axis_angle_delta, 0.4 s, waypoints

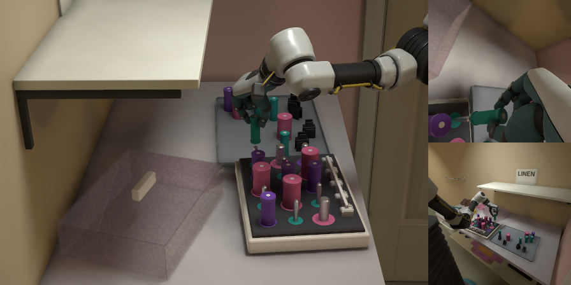R 479 -403 151, -26 -11 -96, 39 -92 0, 7, tips 15 32 123, 16 63 125, 6 45 63, -10 42 56, -22 42 51. Base. Camera 1256 706 826, -46 -75 -47, -85 53 -3

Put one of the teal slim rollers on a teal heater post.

position: 0.4 0.4 -0.2; rotation: 0.29 -0.95 0.14 0.3; gripper: 0.0; thumb: 0.1 1.2 -0.4; index: 0.1 -1.1 -0.4; middle: 0.0 0.0 0.0; ring: 0.0 0.0 0.1; little: 0.1 -0.1 0.1
base: 0.0 0.0 0.0
